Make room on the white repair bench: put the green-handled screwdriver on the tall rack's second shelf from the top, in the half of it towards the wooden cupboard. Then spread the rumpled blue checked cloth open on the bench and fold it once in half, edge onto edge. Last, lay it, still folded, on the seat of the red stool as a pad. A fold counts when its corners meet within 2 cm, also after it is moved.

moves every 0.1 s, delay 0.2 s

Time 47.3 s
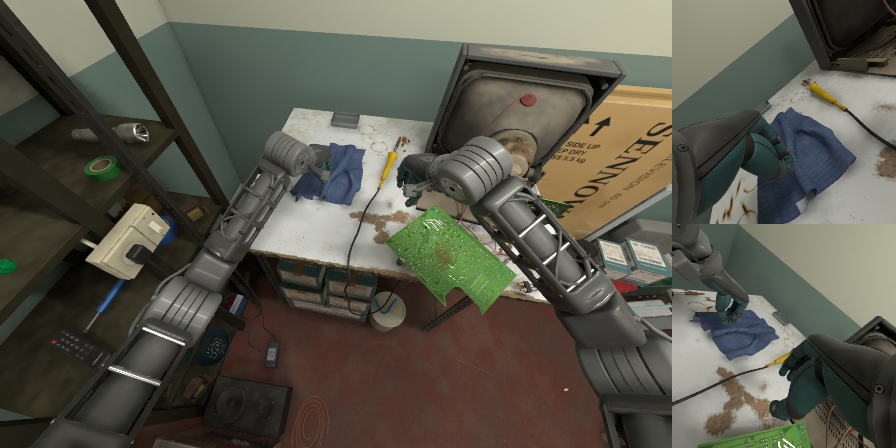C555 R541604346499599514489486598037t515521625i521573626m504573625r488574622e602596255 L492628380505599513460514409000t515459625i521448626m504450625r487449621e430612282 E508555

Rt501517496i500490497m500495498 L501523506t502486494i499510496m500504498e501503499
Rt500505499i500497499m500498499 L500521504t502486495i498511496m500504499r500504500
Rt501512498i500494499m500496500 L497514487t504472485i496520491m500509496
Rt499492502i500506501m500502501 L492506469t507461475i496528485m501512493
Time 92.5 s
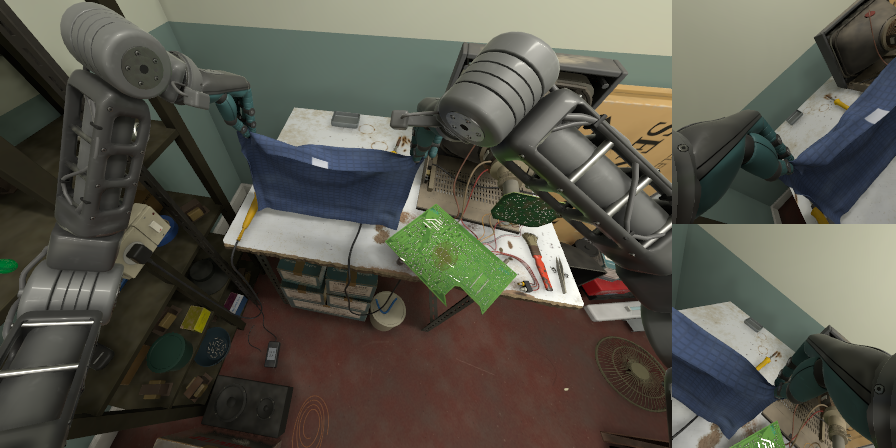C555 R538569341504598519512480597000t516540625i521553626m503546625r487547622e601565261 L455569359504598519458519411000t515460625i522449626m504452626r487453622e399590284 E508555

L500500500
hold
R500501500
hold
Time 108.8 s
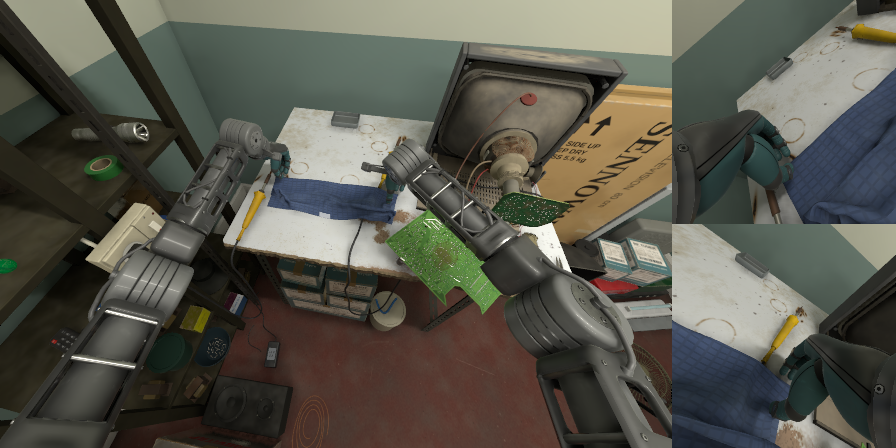C555 R542635373500600496535503594043t515518624i521575625m504576625r487577622e576587270 L457637394499600497468497405010t516461621i521438624m504434624r487431621e422599288 E508555

R500503500 Lt500505501
hold
hold
Ri501501500 L500500500
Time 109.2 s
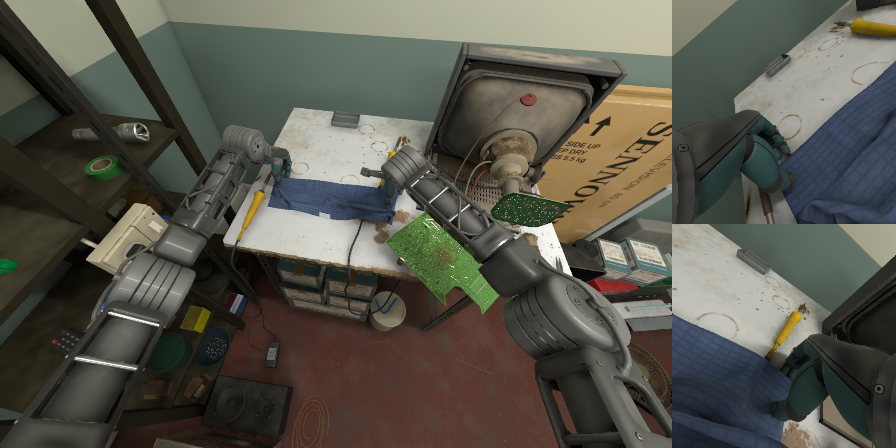C555 R542638373500600497534503594043t515518624i521575625m504576625r487577622e576588270 L457639394499600497468497405027t515474624i521432626m504432625r487431621e422600288 E508555

hold
L500500500499499500500
L500501500497499501500
R500501500r500496500 L500501500495500502500
R500501501t501511499i499495500m500498500r500495500
R501501502499500501500t502523495i499488498m500494499
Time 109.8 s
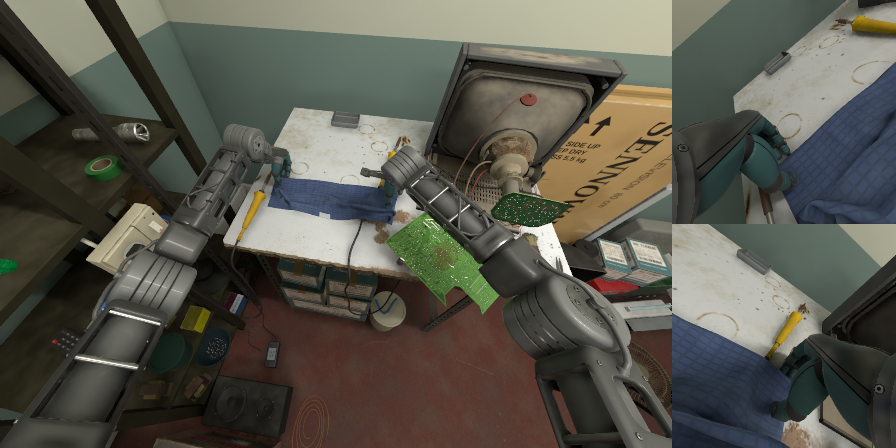C555 R542638373500600497534503594043t515518624i521575625m504576625r487576622e576588270 L457639394497600493469493405027t515474624i521432626m504432625r487431621e424597289 E508555

R501501502t503534489i499481496m501490498r500497500
R501500502498500501500t504539482i499476492m501485496r500496500
R500499503t503527487i500482494m500487497r500494500
R500499503t502515493r500493500 L500501500499500500500t500499500i500501500r500502500
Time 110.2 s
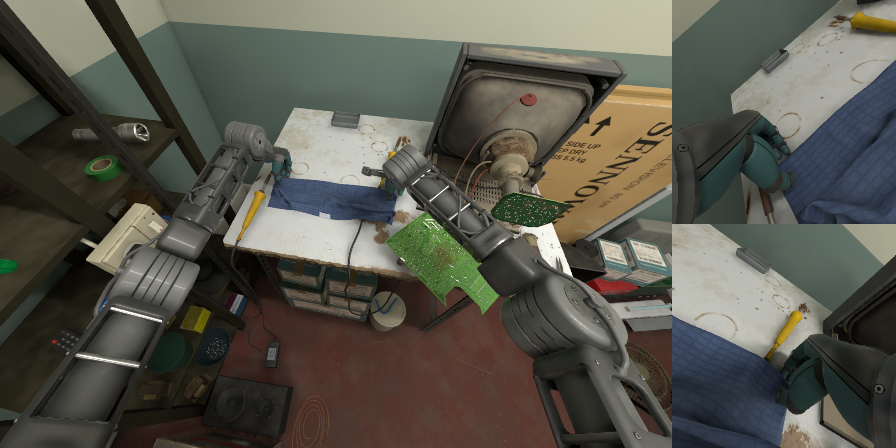C555 R542638374499600495534505594001t517547617i520560622m505566623r488570622e575587271 L457639394497600492468492405027t515474624i521432626m504432625r487431621e424597289 E508555

R501500502499500500500t501510496i500486496m500496500r500493500 L500501501t500492499i500505499m500501500
R502500502t500507498i499487497r500494500 L500501502499500500500t501483496i500510498m500504499r500504500
R501500503498501501500t500505499i499488497m500497500 L501500502498500501500t503471490i499517495m500508498
R500500503t500508498i500487496m500495500r500496500 L502500502t504471487i499517494m500510497r500505500
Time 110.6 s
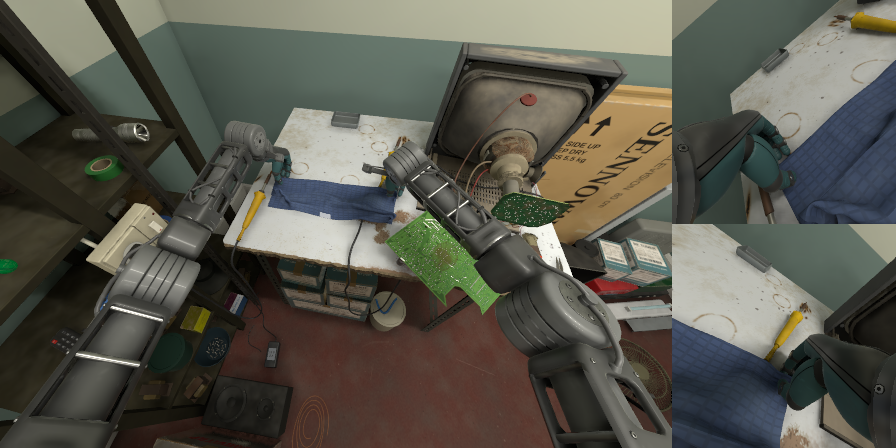C555 R543638375498600493534507594000t517548618i521562624m504561623r487562622e573587271 L457640394497600491468491406017t515467623i521437625m504433625r487434621e426595290 E508555

R501500503499500500500t501509497i500486495m500495499r500497500 L502499503t504473485i499517492m500511496r500505500
R501500502499500500500t501513494i499483494m500493498r500497500 L500500503499500500500t504472484i499519492m500509497r500505500
R501501502t502519489i498479491m501491496r500498500 L501500502498500500500i500520491r500504500
R501501503498500501500t502522487i498476490m501490496 L501500502498500501500t506472483i502522491m501505499r500504500
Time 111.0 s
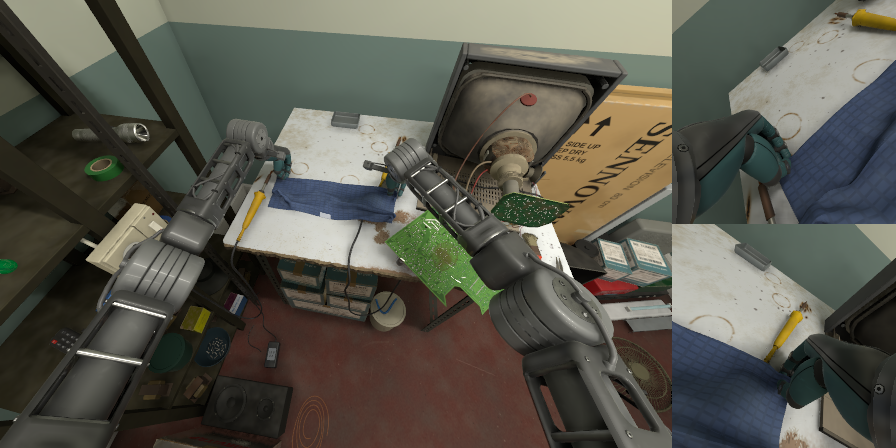C555 R543638376497600491535509593000t517548619i521562625m504559624r487558622e570586272 L457640395496599489468488406000t513454620i516441623m504445621r487440621e429592291 E508555

Rt503525485i500475489m501490496r500499500 L501500503498500501500t507471482i504524490m501506498r500504500
R501501502i501474489r500499500 L501501503
R501502502499500500500t504526484i502473488m500489495r500498500 L501500503499500500500t507470481i503525489m500507497r500503500
R501502502t504526484 L501501502499500501500t506469481m500508497
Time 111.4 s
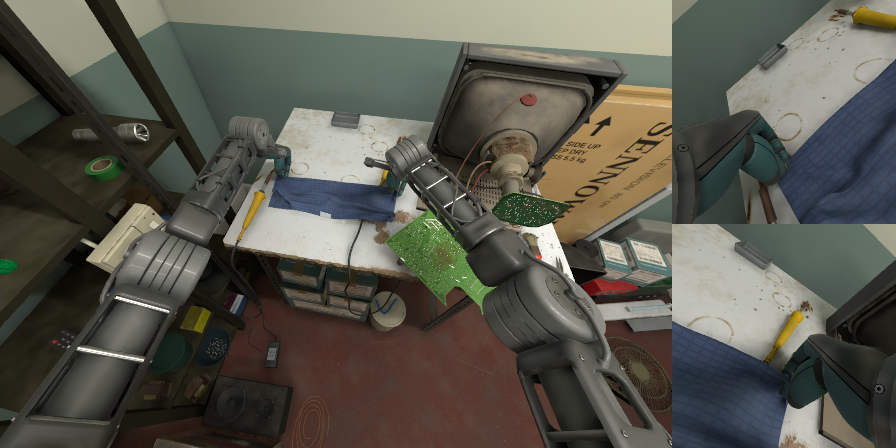C555 R543637377497599490535511593000t517549619i519562625m505558624r488556622e568585273 L458640396496599486469486406000t515454620i518441624m504445622r487444621e434586292 E508555

R500502501499500500500i498472488 Lr500502500
R501502500499500500500t504527483r500499500 Li498526488r500502500
Rm501489495 Lt505469480i498526488m501507497
Rr500499500 L499500499r500502500
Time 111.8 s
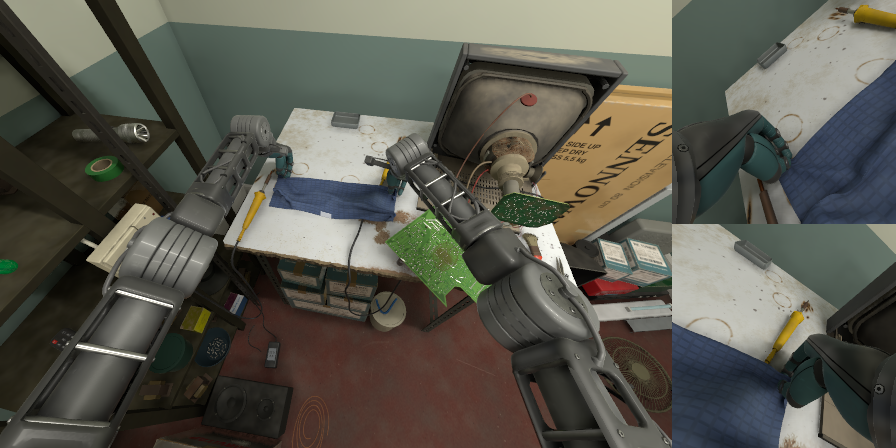C555 R544637378496599489535512593000t517548619i520562626m504557624r488555622e565584273 L458640397495599486469485406000t515453620i522443624m504448622r487447621e438582293 E508555

Rt504528483i499471487r500499500 Lt506469480i498524488m501508497
Rm500489495r500499500 Li498525488
Rt503529482 Lr500501500
Rm500489495r500499500 Lt507468480m501509496
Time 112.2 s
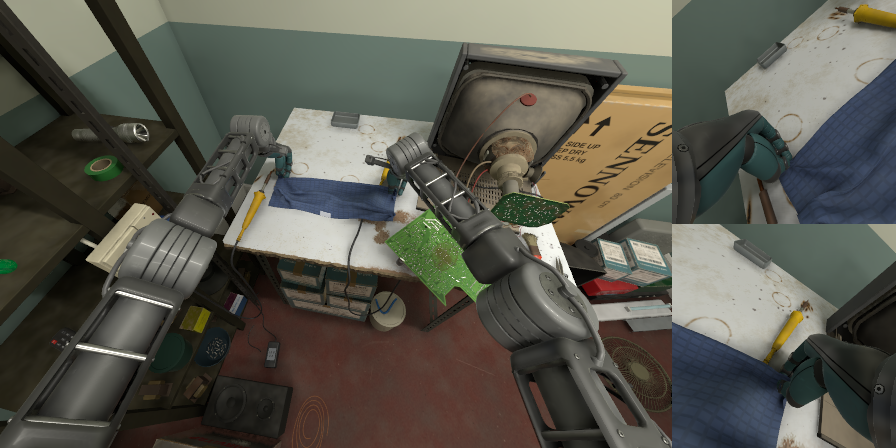C555 R544637378496599489535512593000t519549620i522562626m504556624r488554622e565584273 L458640396495599485469485406000t514452620i521445625m504448623r487448621e437582293 E508555

Ri497470486r500499500 Li497523488r500501500
Rt502529481 Lr500501500
Rm501496498r500499500 L499501500
Ri498469486 L499501499
